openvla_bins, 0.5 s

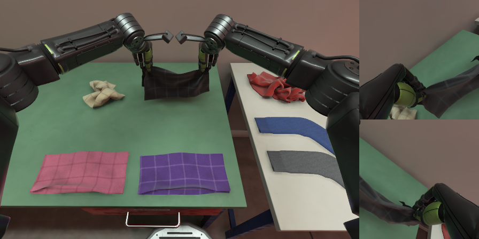R 89 -204 674, -1 57 82, 0 -82 57, 0, tips 14 39 125, 22 50 126, 4 51 125, -13 47 122, -27 49 109. L -119 -207 675, 0 58 82, 0 82 -58, 0, tips 16 -36 125, 22 -49 125, 4 -48 125, -13 -47 122, -28 -49 109. Base. Head 0 52. Camera 1403, 0 -62 -79

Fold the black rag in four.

128 125 125 128 127 127 0 128 128 128 128 128 128 128 128 128 128 128 128 128 128 128 128 126 125 128 127 127 0 128 128 128 128 128 128 128 128 128 128 128 128 128 128 128 128 128 128 128 128
